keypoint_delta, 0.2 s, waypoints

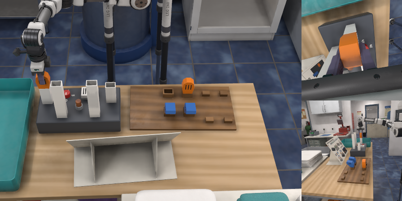R -414 1307 1234, 0 100 0, -5 0 100, 31. Base. Camera 1541, 2 76 65, 100 -3 0

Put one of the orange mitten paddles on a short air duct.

R500501500500500482499500516 B500500500
